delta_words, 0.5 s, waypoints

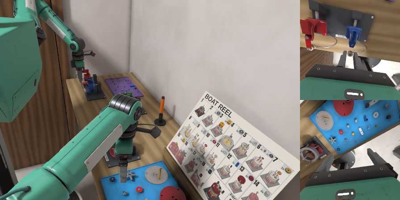R -43 537 506, 0 100 0, 6 0 -100, 110. L -391 609 1257, 0 100 0, 41 0 -91, 22. Base. Camera 1536, 4 50 86, 100 -8 0

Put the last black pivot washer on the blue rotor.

R right 0 tipaway 0 L right 44 up 29 away 16 tipaway 0 B500500500
